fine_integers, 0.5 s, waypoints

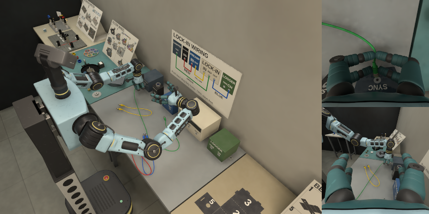R 535 -108 303, -17 98 -11, 98 17 5, 112, tips 19 -66 131, 19 66 131, -19 66 131, -19 -66 131. L 601 262 26, 0 0 -100, 16 99 0, 0, tips 19 7 109, 19 -7 108, -19 -12 108, -19 12 108. Base. Camera -64 -888 1194, 42 55 -72, 80 -60 0
53475,-10755,30324,-11237,-14049,-10763,11170,1859,-6587,13115,1857,6569,13122,-1857,6569,13121,-1857,-6572,13120,60134,26204,2621,2502,31307,-35,0,1857,665,10911,1857,-725,10830,-1857,-1233,10841,-1857,1233,10822,0,0,0

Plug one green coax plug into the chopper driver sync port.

53441,-10729,30340,-11237,-14054,-10757,11170,1859,-6583,13116,1857,6567,13123,-1857,6567,13122,-1857,-6567,13123,61218,26124,2627,2500,31264,-15,0,1857,327,10661,1857,-410,10559,-1857,-824,10610,-1857,881,10617,-10,-19,-2
